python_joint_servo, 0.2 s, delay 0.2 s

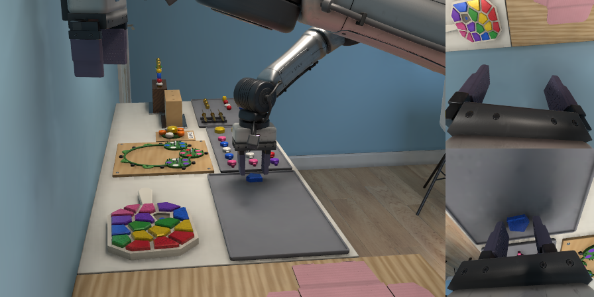R joints 94 65 -122 111 -99 63 -57, 440 -372 886, 1 0 -100, 97 25 1, 43. L joints 111 21 -98 70 108 -96 48, 615 120 1211, 0 0 -100, 0 100 0, 94. Torso joints 436. Base. Camera 333 907 1345, 13 -94 -31, -99 -14 0
right.servo_j([1.643, 1.141, -2.128, 1.938, -1.733, 1.096, -0.994])
right.gripper.move(0.043)
left.servo_j([1.934, 0.372, -1.708, 1.222, 1.889, -1.684, 0.845])
left.gripper.move(0.094)
torso.move(0.436)
base.move(0.000, 0.000, 0.000)

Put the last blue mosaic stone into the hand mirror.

right.servo_j([1.630, 1.137, -2.130, 1.932, -1.741, 1.087, -0.991])
